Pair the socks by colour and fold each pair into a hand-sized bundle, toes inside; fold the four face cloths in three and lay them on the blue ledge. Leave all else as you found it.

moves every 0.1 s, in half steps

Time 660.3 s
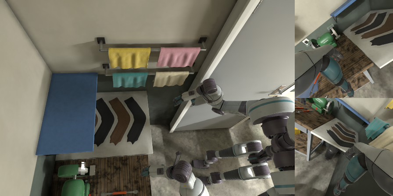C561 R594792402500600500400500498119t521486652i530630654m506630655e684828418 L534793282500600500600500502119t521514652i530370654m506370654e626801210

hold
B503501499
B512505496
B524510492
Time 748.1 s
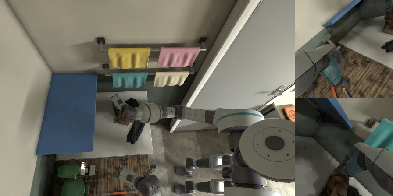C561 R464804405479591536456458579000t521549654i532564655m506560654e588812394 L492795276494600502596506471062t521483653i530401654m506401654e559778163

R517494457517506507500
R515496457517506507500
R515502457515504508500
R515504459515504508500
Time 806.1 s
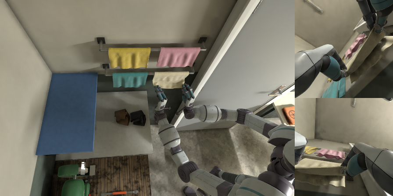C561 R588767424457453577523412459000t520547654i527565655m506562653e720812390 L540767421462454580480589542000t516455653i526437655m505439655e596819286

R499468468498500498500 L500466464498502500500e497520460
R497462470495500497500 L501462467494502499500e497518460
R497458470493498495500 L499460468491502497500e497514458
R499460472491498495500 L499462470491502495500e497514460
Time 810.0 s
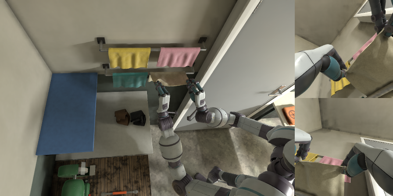C561 R581722403449490585505401491000t520547654i527565655m506562653e704816384 L534721399463490592496599509000t516455653i526437655m505439655e585821266

R489444486487498492500 L489444484485502494500
R489444484487498492500 L487442484485502494500
R489446484487500492500e440478504 L487444484487502494500
R489446486488500492500e439472508 L487444484487502494500
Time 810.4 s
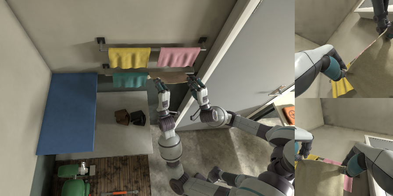C561 R579712401448500586500400500000t520547654i527565655m506562653e691812384 L531711396464500593500600500000t516455653i526437655m505439655e580816269

R489444486489498494500e437470509 L489442486487502496500
R490446488487498494500e436468507 L490442488487502496500
R489444486488498492500e434464505 L488442488487502494500
R489442486488498492500e435458509 L486442486487502494500
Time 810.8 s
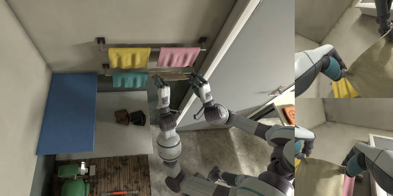C561 R576699398448511584494401509000t520547654i527565655m506562653e678805385 L529698393466511593504599490000t516455653i526437655m505439655e571808272

R487444486489496494500e439444524 L487446486487500496500
R488442488489496494500e448426539 L487442486487500496500
R488446490488498492500e455416546 L488444490487502496500
R490450489489498494500e463416543 L488446490489502496500
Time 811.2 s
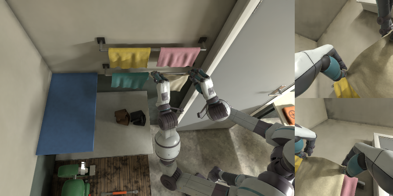C561 R573688395447520582489402517000t520547654i527565655m506562653e667791392 L526687391467520592506598481000t516456653i526437655m505439655e562798275

R492460489491498493500e466436526 L490458491489502496500e469458509
R493468493493498495500e472454515 L493468493491502497500
R495476497493500497500e482462513 L495476495
R498488498e492476512 L495488497498500498500
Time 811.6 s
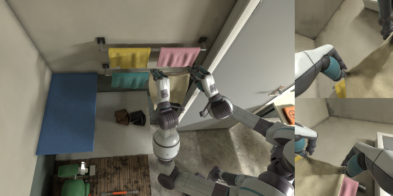C561 R572683394447525581486403521000t520547654i527565655m506562653e661780397 L525681389468525591508597476000t516456653i526437655m505439655e557790276

hold
hold
hold
L502498500
